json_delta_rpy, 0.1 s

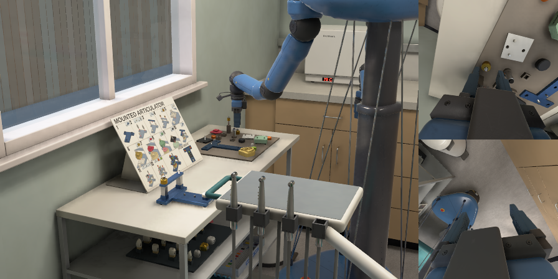R 319 -456 882, 0 0 -100, 0 -100 0, 94. L 621 114 862, -1 0 -100, -73 68 1, 40. Base. Camera -1419 1698 1563, 79 -55 -29, -57 -82 -1

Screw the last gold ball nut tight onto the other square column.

{"left": {"position": {"x": -0.3, "y": -1.0, "z": -1.6}}}
